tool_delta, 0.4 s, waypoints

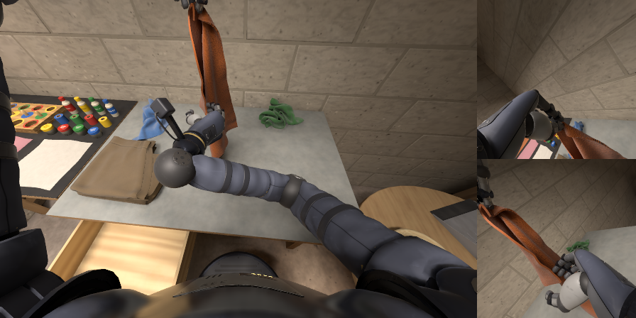R -107 275 383, -43 24 87, 90 0 44, 38, tips 15 20 124, 21 73 125, 4 73 125, -12 74 122, -28 76 109. L -81 62 444, -28 86 42, 49 50 -71, 0, tips 14 -40 125, 21 -51 126, 7 -54 127, -12 -47 122, -28 -49 109. Base. Head 0 53. Camera 1365, 0 80 61, 100 0 0

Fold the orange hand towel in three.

R501502519500500500500t500500500i500500500m500500500r500500500l500500500 L500500499t505465482i497521490m498514493r500499500l500500500 B500500500 E500500
